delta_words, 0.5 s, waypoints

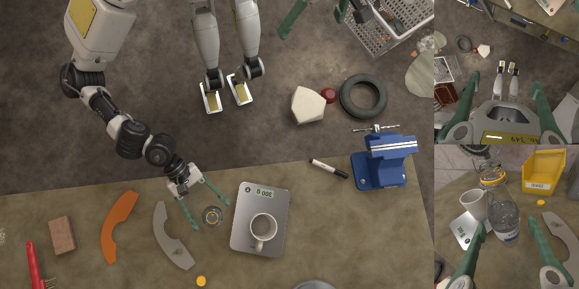R -20 952 -25, 53 50 -69, -79 0 -61, 102. L 215 644 408, 0 100 0, -95 0 -30, 124. Camera 1045, 0 98 19, 100 0 0

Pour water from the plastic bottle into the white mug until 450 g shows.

R right 8 down 8 near 11 tipaway 0 L right 0
